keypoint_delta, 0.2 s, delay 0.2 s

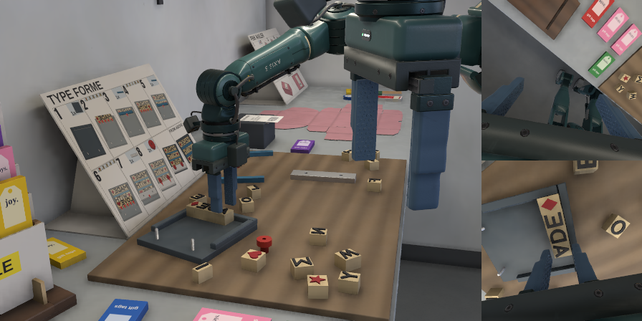R -43 367 925, 0 100 0, 57 0 82, 32. L 118 142 426, 0 100 0, -14 0 99, 110. Base. Camera 430, -1 30 95, 100 3 0

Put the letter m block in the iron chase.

R537479445507499487490499510 L500500500 B500500500
